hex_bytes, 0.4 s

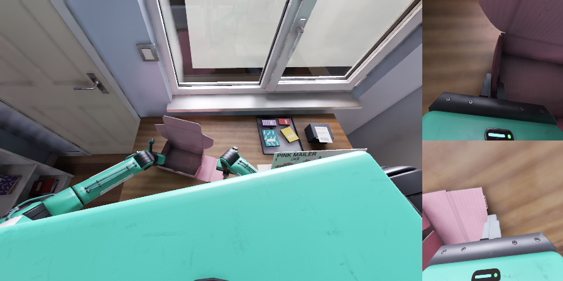R 86 843 268, 0 100 1, 96 0 -27, 0. L -288 829 372, 15 85 51, 96 0 -28, 8. Base. Head -12 60. Camera 865, 0 87 50, 100 0 0

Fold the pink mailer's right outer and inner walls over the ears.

7FC71465D93A7F1809FFF7FE8027FB800800800F60800800800800800
